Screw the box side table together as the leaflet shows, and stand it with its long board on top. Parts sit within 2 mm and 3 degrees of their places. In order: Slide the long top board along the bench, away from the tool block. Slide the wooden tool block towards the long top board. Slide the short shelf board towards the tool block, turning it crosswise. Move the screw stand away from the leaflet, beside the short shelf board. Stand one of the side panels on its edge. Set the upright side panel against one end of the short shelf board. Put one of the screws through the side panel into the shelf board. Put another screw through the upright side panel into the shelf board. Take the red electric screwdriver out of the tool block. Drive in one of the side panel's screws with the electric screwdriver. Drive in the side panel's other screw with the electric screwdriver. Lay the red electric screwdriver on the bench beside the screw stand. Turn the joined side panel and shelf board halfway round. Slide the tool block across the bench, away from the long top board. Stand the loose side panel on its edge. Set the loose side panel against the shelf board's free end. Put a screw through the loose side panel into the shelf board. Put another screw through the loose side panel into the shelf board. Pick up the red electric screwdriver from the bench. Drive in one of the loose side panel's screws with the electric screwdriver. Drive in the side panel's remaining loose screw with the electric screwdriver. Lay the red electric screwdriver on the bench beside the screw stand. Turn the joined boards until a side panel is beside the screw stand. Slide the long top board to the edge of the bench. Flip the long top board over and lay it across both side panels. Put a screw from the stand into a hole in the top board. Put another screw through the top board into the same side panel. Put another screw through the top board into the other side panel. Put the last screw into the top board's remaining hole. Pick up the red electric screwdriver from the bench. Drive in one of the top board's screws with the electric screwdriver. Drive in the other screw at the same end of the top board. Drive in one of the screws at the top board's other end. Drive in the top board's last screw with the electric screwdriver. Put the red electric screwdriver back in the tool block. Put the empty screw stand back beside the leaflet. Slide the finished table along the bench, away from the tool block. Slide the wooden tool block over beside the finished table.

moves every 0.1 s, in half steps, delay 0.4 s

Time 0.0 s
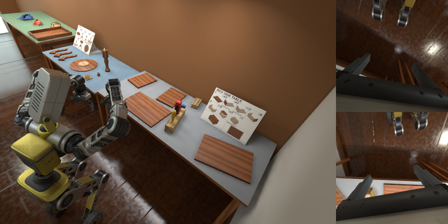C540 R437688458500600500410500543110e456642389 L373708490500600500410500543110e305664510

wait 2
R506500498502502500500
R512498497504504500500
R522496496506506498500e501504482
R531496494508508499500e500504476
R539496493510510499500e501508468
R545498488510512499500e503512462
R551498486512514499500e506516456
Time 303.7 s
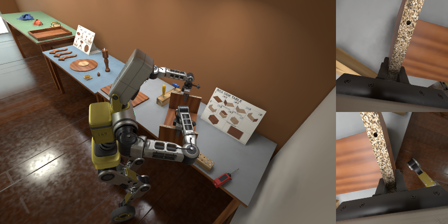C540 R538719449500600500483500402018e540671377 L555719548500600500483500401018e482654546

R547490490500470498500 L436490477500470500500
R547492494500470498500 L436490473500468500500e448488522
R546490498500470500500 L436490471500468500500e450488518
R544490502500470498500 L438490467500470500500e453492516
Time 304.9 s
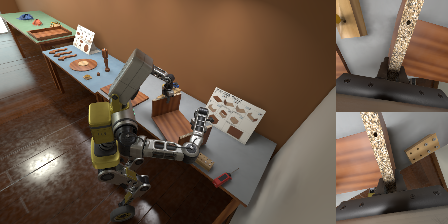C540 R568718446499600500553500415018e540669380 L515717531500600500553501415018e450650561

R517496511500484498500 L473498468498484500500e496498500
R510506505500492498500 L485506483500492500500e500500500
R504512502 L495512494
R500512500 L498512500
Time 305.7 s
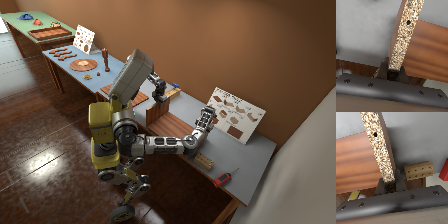C540 R577721451499600500575500434018e540670389 L502721518500600501575500434018e447650562

hold
R498502500
hold
hold
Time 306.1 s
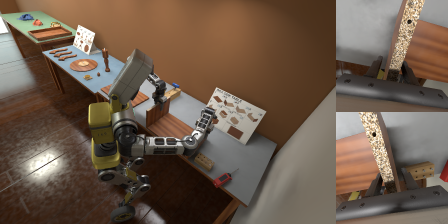C540 R577722451500600500575500434050e540670389 L502722518500600500575500434050e447651562

hold
R500492500 L500494500
R500478500 L500484500
R500450500 L500460500
R498428500502500498500 L500438502502500500510
R486414499510502495500 L501432514504494498500
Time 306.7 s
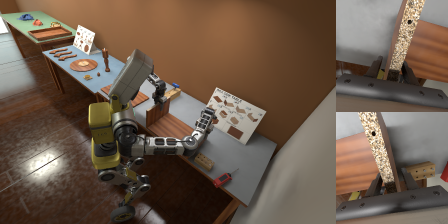C540 R577722451499600500575500433050e540670389 L502722518500600500575500434050e447651562

R470416496523504494504 L499438532506486498531
R447430492539508493500 L499454560510476497500
R426448492551512494500 L499468582515468493522e457504505
R410478495556514501500 L498474596517462491500
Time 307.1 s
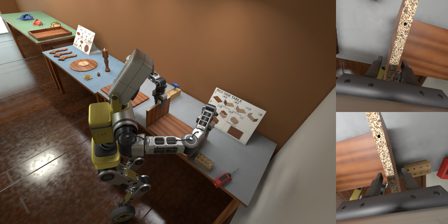C540 R577711451500600502575501433050e540664387 L502712518500600501576500435060e444648562

R398506498560514507503 L498474600519458491500
R396530502559514513500 L498474604519458491500
R397542504557512517500 L498472602519460491500
R401552506553512520500e437556411 L496480570512472495500
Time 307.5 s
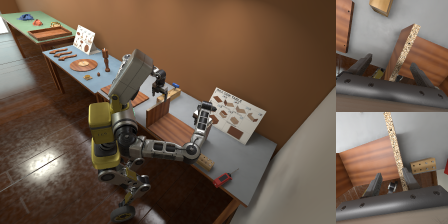C540 R564697450507595531570517431054e538667364 L502703532504600509587501451108e436649563

R407558508550514524503 L500492528506488498500
R411562509548514526500
R417564509548514526500
R427560512546514526500
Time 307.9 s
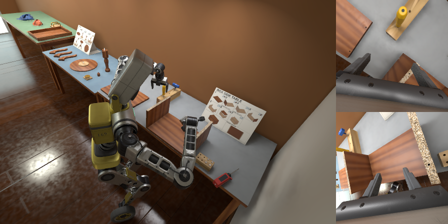C540 R543704450505574567560551439057e526680342 L501698553505597522598500479108e430653564

R437558511542516525500
R445558512538516527500 L500500500
R453562512536516527500
R459564513536518527500
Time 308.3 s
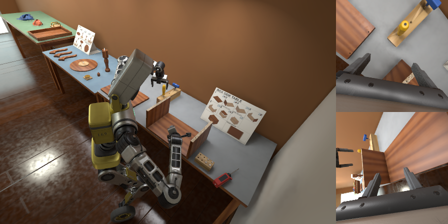C540 R524717452502547588542579456060e512692332 L501697555505597524598500481108e430653564

R465574515540522531500
R470584520541526533500e431580537
R479566514530520525500e449560532
R490528505e475526516
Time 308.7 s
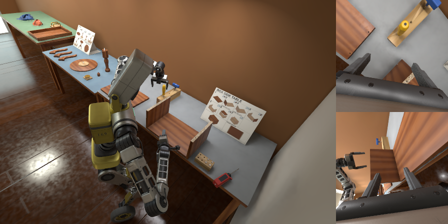C540 R513730455507521597521595477060e498708331 L501697555505597524598500481108e430653564

R500504500502502502500
hold
hold
B500500497
